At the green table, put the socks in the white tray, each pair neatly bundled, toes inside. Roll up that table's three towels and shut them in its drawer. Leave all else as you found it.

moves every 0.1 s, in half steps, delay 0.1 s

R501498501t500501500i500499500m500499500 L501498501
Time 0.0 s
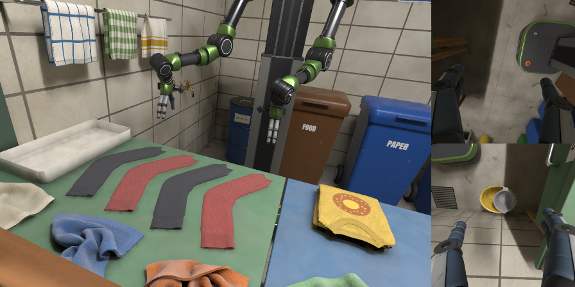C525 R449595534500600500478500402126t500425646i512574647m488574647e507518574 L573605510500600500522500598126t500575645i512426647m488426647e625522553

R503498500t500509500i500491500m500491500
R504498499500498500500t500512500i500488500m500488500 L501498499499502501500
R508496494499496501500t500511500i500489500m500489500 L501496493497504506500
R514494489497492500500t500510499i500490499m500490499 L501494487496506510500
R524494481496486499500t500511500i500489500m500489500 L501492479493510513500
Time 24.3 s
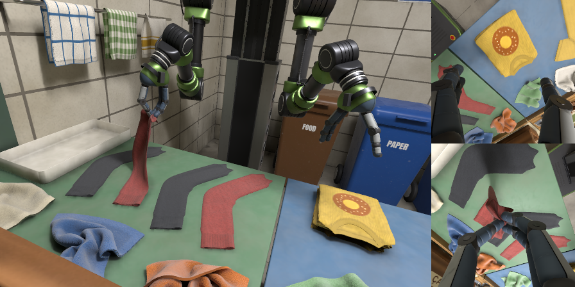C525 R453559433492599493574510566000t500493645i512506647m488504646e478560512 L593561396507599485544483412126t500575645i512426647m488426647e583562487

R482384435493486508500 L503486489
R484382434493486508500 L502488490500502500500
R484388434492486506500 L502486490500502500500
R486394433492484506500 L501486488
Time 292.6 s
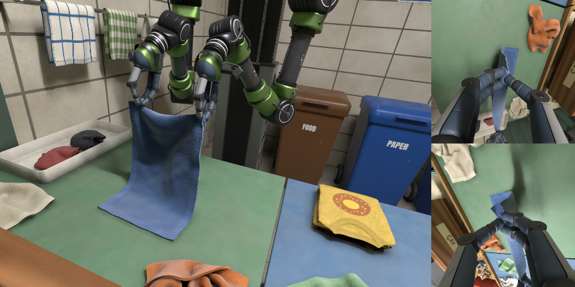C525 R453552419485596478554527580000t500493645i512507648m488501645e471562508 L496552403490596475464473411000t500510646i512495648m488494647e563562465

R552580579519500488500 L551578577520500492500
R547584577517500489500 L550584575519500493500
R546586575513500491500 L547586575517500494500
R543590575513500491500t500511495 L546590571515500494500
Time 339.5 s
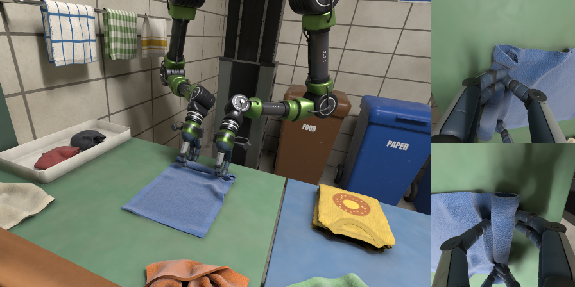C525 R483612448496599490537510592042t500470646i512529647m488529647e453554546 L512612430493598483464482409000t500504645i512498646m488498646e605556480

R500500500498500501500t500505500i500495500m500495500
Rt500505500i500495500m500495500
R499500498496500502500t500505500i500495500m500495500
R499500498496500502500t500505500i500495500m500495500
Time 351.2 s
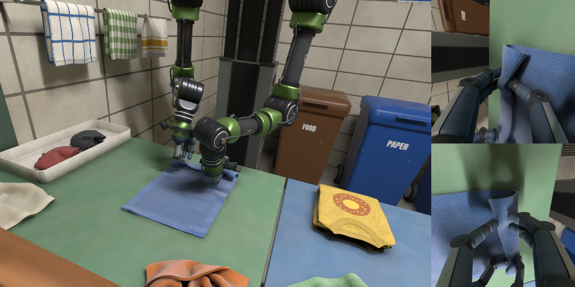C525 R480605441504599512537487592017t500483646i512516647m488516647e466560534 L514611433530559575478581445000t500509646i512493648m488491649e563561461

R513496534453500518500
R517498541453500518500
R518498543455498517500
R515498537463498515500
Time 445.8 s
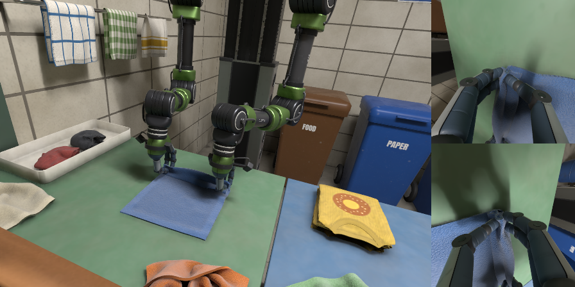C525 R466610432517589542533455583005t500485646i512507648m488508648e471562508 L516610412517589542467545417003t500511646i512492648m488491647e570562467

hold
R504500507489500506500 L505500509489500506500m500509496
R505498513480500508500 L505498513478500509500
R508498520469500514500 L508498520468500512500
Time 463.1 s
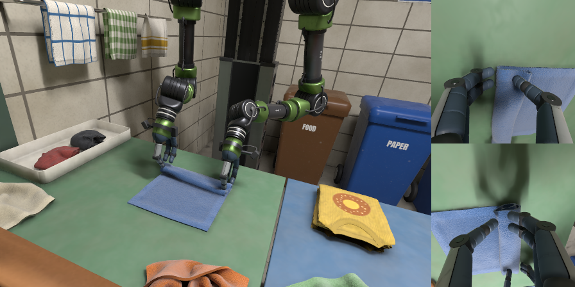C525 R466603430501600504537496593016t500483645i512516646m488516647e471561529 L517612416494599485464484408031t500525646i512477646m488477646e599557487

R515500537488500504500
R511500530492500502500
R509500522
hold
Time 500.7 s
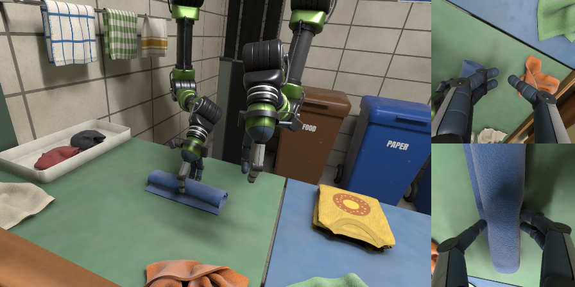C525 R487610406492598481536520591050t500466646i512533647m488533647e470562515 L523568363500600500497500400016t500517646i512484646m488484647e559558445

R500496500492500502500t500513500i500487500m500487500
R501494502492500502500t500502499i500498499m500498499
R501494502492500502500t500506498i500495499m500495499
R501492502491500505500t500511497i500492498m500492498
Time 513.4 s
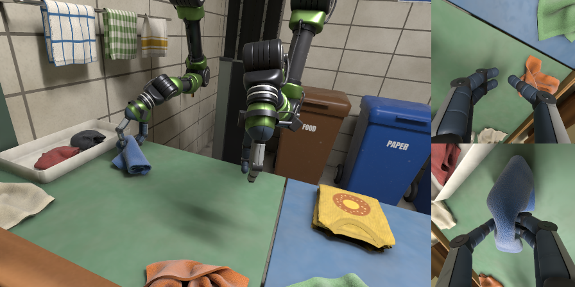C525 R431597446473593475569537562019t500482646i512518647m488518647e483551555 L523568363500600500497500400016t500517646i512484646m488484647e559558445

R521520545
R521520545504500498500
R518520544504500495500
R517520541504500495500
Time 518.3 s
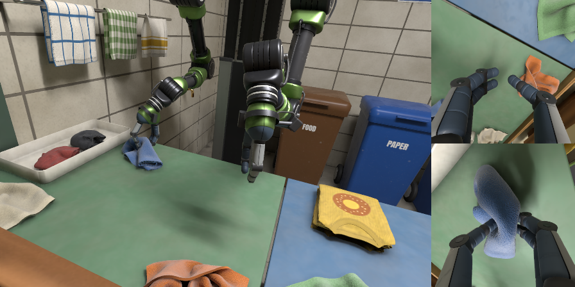C525 R438606461482597484572524565019t500482646i512518647m488518647e488545563 L523568363500600500497500400016t500517646i512484646m488484647e559558445

R498502501507500492500
R496504497513500486500
R495504494519500479500
R493506495523500475500
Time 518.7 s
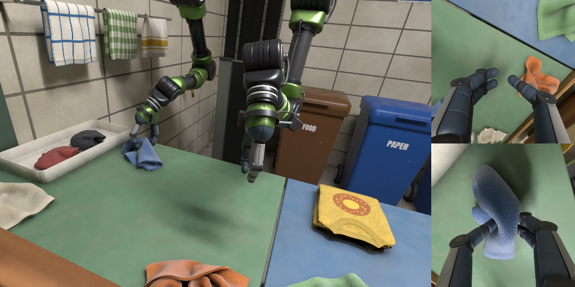C525 R438606461488599489573516566019t500482646i512518647m488518647e490548558 L523568363500600500497500400016t500517646i512484646m488484647e559558445

R492506493525500474500
R492508493525500474500
R493506495523500475500
R495506496519500476500
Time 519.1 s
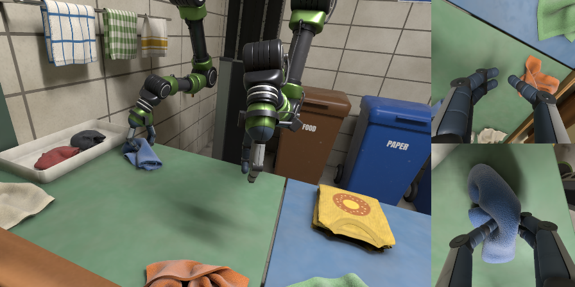C525 R437607460503600503574496567018t500483645i512518647m488518647e490554546 L523568363500600500497500400016t500517646i512484646m488484647e559558445

R496504497516500483500
hold
R498502501504500495500
hold
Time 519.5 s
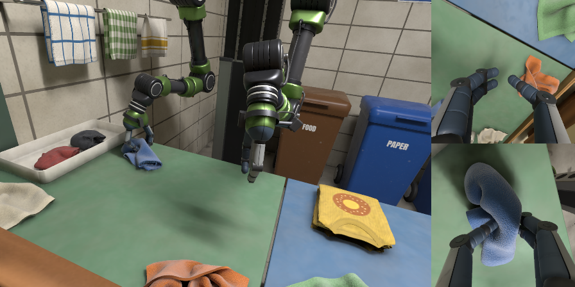C525 R436608460510599509573486566018t500483645i512518647m488518647e488556540 L523568363500600500497500400016t500517646i512484646m488484647e559558445

hold
hold
R501502502498500501500t500498500i500501500m500500499
R501500502t500490501i500508501m500509500
R502498504497500504500t500480501i500517500m500517500
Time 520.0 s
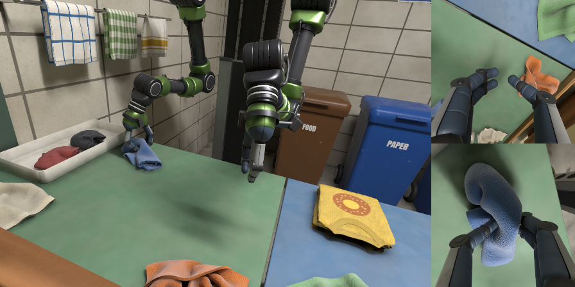C525 R436608460510599509573487567022t500481645i512521647m488520647e488556540 L523568363500600500497500400016t500517646i512484646m488484647e559558445

R502498504497500504500t500479501i500518500m500519500
R502496504497500504500t500482499
R501496502497500504500t500491499m500507499
Rt500497499
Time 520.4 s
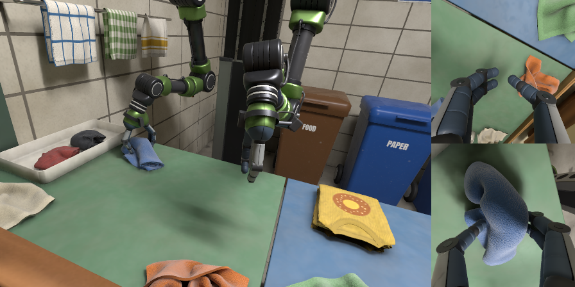C525 R436607460508599508574489567062t500459645i512538647m488538647e489556542 L523568363500600500497500400016t500517646i512484646m488484647e559558445

Rt500501500
hold
hold
R501488502498500501500
R501476502496500502500
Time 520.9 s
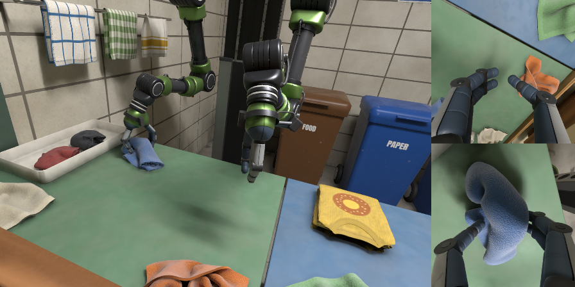C525 R436607460508599507574490567061t500460645i512538647m488539647e489555542 L523568363500600500497500400016t500517646i512484646m488484647e559558445

R502454499496500505500
R503436496494500505500
R503422492493500508500
R503420485495498507500
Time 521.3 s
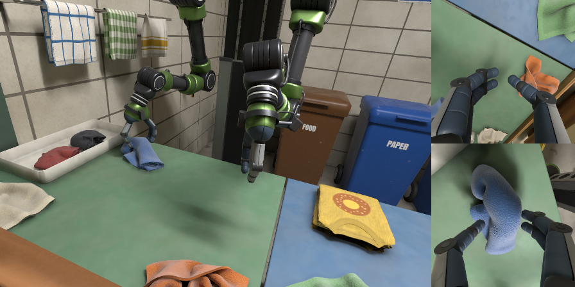C525 R436598459505600504574494567061t500460645i512538647m488539647e489555543 L523568363500600500497500400016t500517646i512484646m488484647e559558445

R506422472495496507500
R509426457494494505500
R514432443496492505500
R514440436496492502500
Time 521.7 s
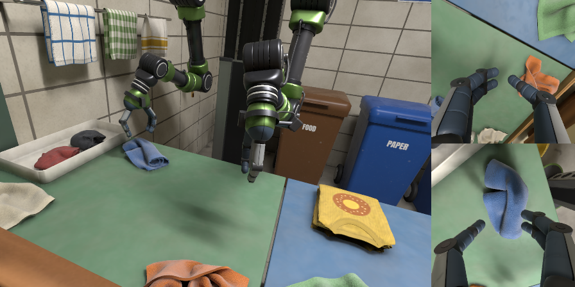C525 R437586453501600501572499569061t500460645i512538647m488539647e483557539 L523568363500600500497500400016t500517646i512484646m488484647e559558445

R513452442496492502500
R511466456498494501500
R508482476
R505492488
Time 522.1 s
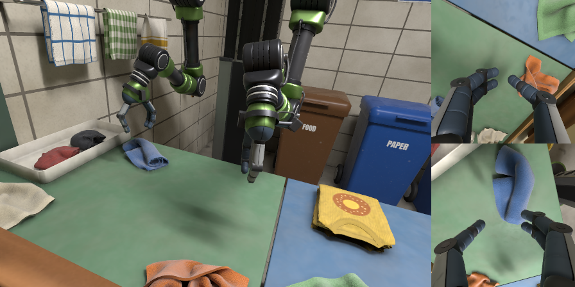C525 R439580445500600500569500572061t500460645i512538647m488539647e478560532 L523568363500600500497500400016t500517646i512484646m488484647e559558445

hold
hold
hold
R503498496t500504500i500496500m500496500 L500500500t500504500i500496500m500496500
R506496490498498501500t500512500i500488500m500488500 L501502497t500507500i500493500m500493500
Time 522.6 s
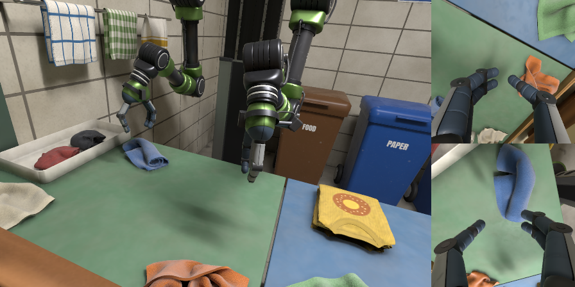C525 R439580444500600500569500572061t500460645i512538647m488539647e477560531 L523568363500600500497500400016t500517646i512484646m488484647e559558445

R514490475498496501500t500512500m500488500 L500506496500502500500
R524486454496492502500t500502500i500498499m500498500 L500510491
R535482428496488505500t500506499i500495499m500495499 L499518485497504499500
R544478407492486506500t500501500i500498500m500499500 L500524478496506500500
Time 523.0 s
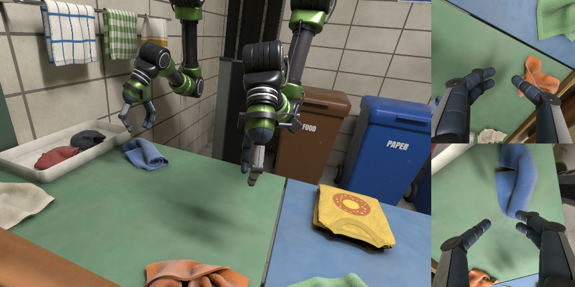C525 R442578439499600499567501574043t500469645i512530647m488530647e475561526 L523569362500600500496500400029t500524646i512478646m488477647e559558444

R552478392490484507500t500506499i500494499m500495499 L501528475496508500500
R557478383488482508500t500501500i500498500m500498500 L500530473496508500500
R558482378488480508500t500503500i500498500m500498500 L500530473496508500500
R557484376487480509500t500499501i500501501 L500530473496508500500
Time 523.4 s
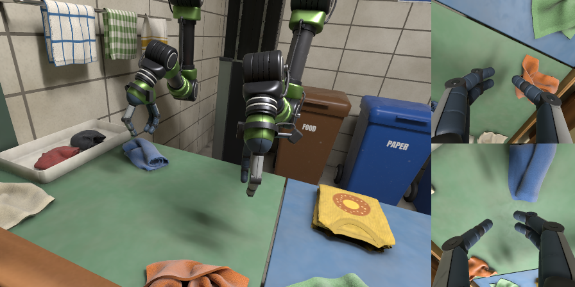C525 R449575422495600494560508580035t500473645i512525646m488526646e471562512 L523574357500600498492498400030t500524646i512477646m488477647e560558444

R555488375486480507500 L500530473494508501500
R553492376484478508500 L499530471495508503500
R552496374484478508500 L499530471495508503500
R550500375482478509500 L499530471496508500500
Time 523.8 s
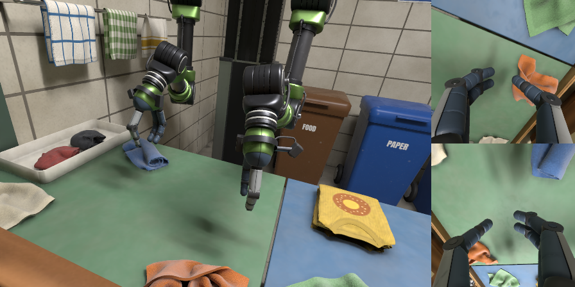C525 R458574401491599486550516585036t500473646i512526647m488526646e471561498 L523579352499600495488495401030t500524646i512477646m488477647e560558444

R548506374480478508500 L500530473496508500500
R546510375480476508500 L498532474496508500500
R546514375477476507500 L498530474496508500500
R544518376475476508500 L497530472494508501500
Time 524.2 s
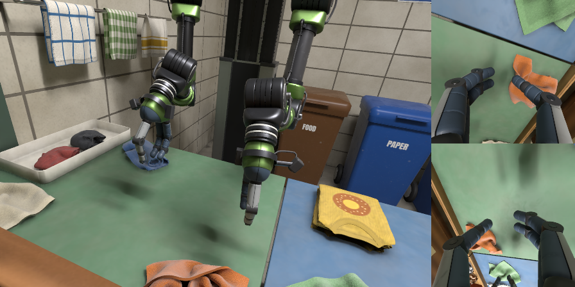C525 R466575380489596476538527589036t500473646i512526647m488526646e473559487 L522584347499600493483493402030t500524646i512477646m488477647e561557443

R542522377474476507500 L497530472495508503500
R539524383474476507500 L498528474496508502500
R531524399478480505500 L500524478496508502500
R524522420481484503500 L500518482
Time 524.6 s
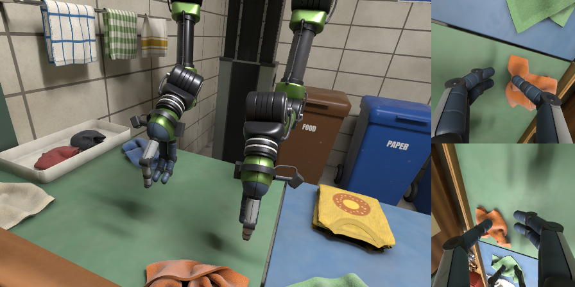C525 R473578359489592462525540588036t500473646i512526647m488526646e474556478 L522589343498600491479491403030t500524646i512477646m488477647e561557442

R516516444486488503500 L499512489
R510508468 L500506496497502499500
R503504485494496501500
hold
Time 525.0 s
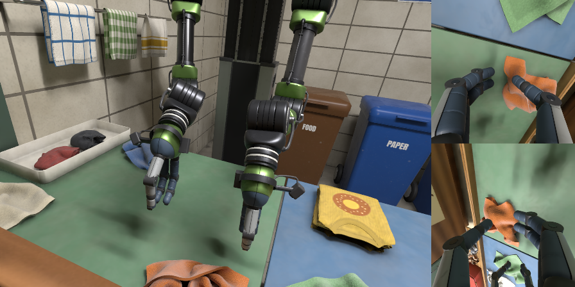C525 R475581350490589455519546587036t500473646i512526647m488526646e475555475 L522591340498599490477490403030t500524646i512477646m488477647e561557441

hold
hold
hold
hold
hold
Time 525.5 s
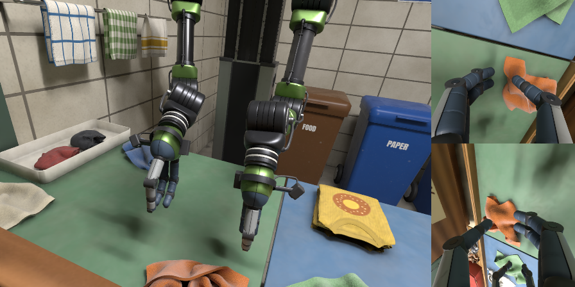C525 R475581349490588454518547586036t500473646i512526647m488526646e475555475 L522591340498599490477489403030t500524646i512477646m488477647e561557441

L498498501
hold
hold
L499498503
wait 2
L499504498503500501500t500499500i500501500m500501500
L497510495504498500500
R501498502 L497524486508498498500
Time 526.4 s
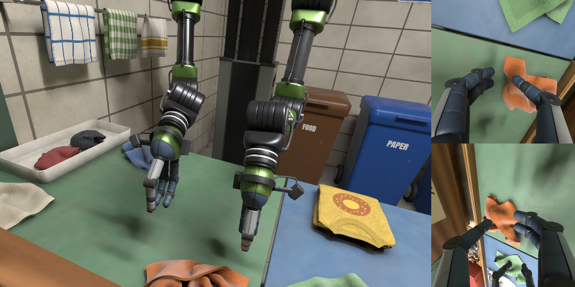C525 R475581349490588454518547586036t500473646i512526647m488526646e475555475 L522592340498600491477490403029t500523646i512478646m488478647e560556440

L494538480510496497500
L494550476512496496500
L495554478511496499500
L494556480508496498500
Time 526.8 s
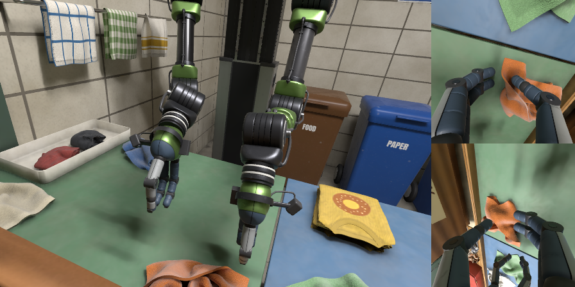C525 R475581349490588454518547586036t500473646i512526647m488526646e475555475 L521599336499600497479497402028t500523646i512478646m488478647e558554435

L497558486506498499500
L497558490
L497556495
L499544498
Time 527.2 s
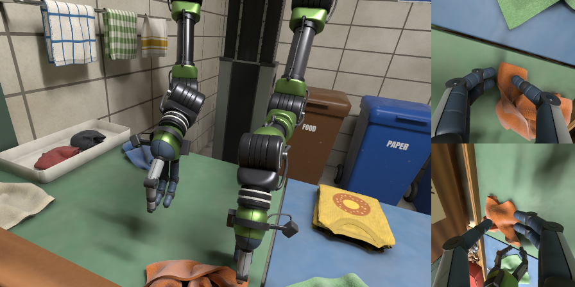C525 R476581349490588454518547586036t500473646i512526647m488526646e475555475 L520609334500600500480500402028t500523646i512478646m488478647e557552432

L500532500
hold
hold
hold
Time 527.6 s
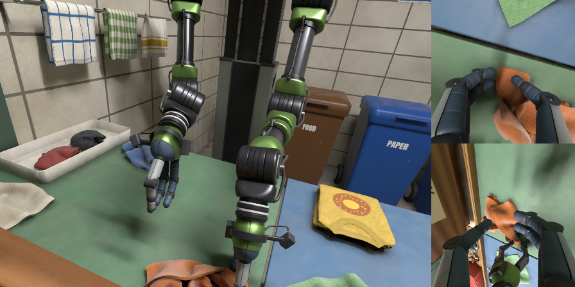C525 R476581349490588454518547586036t500473646i512526647m488526646e475555475 L520613334500600499479499402028t500523645i512478646m488478647e557552432

hold
Lt500495500i500505500m500506500
hold
L499500503t500495500m500506500
Lt500495500i500505500m500506500
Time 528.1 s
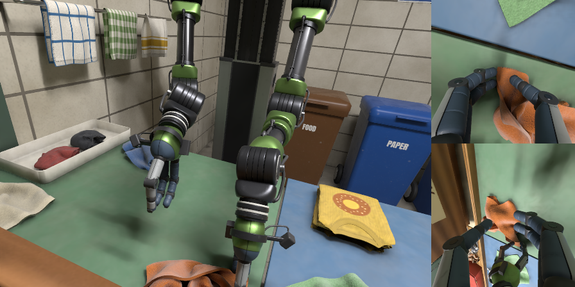C525 R476581349490588454518547586036t500473646i512526647m488526646e475555475 L520613334500600499479499402019t500519645i512482646m488483647e557552432

Lt500495500i500505500m500506499
Lt500495500m500506499
Lt500495500i500505500m500506500
Lt500495500i500505500m500505500
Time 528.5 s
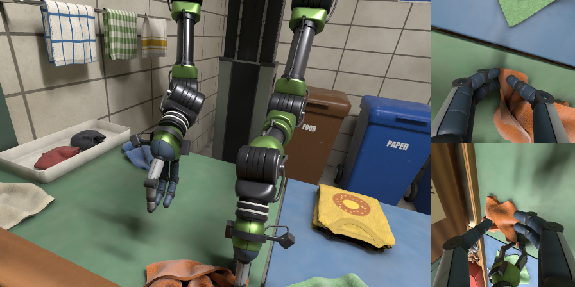C525 R476581349490588454518547586036t500473646i512526647m488526646e475555475 L520613334500600499479499402008t500513645i512487646m488489647e557552432

Lt500495500i500505500m500505500
Lt500496500i500505500m500506500
Lt500495500i500505500m500506500
Lt500499500i500506500m500507499
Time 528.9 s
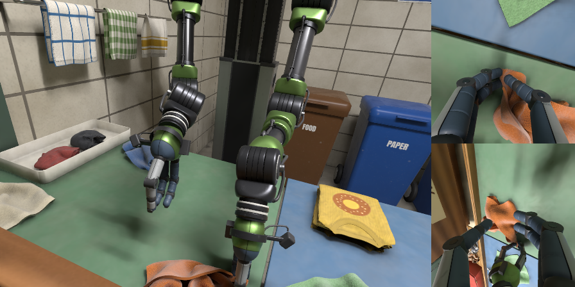C525 R476581349490588454518547586036t500473646i512526647m488526646e475555475 L520613334500600499479499402001t500510646i512491647m488492648e557552432

Lt500500499i500507499m500508498
Li500508499m500504498
Lt500495498i500504498m500505498
Lt500490497i500506497m500508497
Lt500486495i500508495m500511495
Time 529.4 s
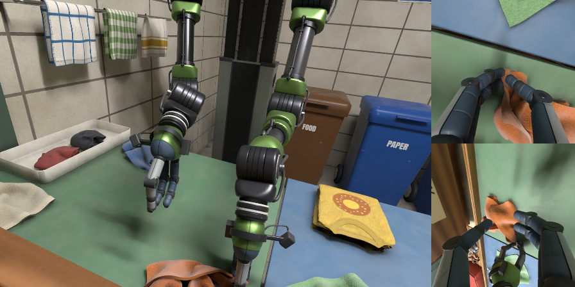C525 R475581349490588454518547586036t500473646i512526647m488526646e475555475 L520613334500600499479499402000t500511646i512494647m488494648e557552432

Lt500485494i500509495
Lt500486494
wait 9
R499498503 L499498503
R497498504 L500494504
R493498508501500497500 L500484504
R488498511502500495500 L498472505498500501500
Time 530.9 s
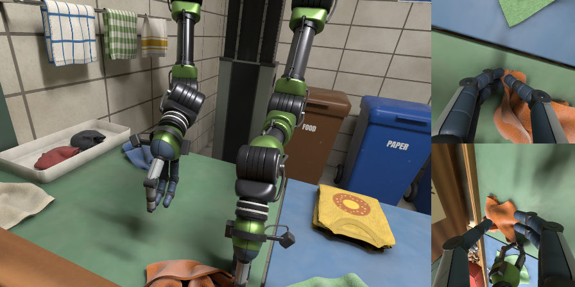C525 R475581349490588454518547586036t500473646i512526647m488526646e475555475 L520612334500600500480500402000t500511646i512494647m488494648e557552432

R483500515504500491500 L497452506496502500500
R477500521503502489500 L494436510494502501500
R474500527504502487500 L493422513492502502500
R470500529505502484500 L490412516492502502500
